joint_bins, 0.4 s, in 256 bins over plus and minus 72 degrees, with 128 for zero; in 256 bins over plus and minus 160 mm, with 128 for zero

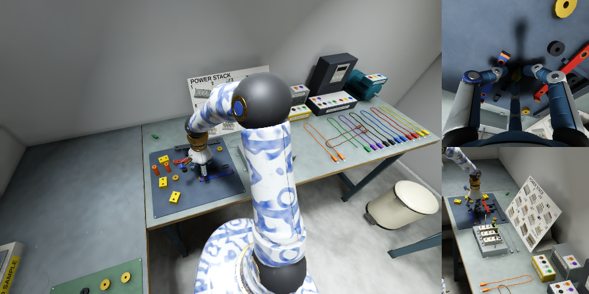R joints -3 28 17 113 -13 40 22, 465 125 35, 1 0 -100, 99 11 1, 31, tips 0 -24 146, 20 12 146, -21 11 146. Torso joints 523. Base. Camera 16 135 690, 64 -13 -76, -20 -98 0

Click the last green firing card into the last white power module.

128 128 128 128 128 128 128 35 128 133 128 123 125 129 132 126 128 128 128 128 128
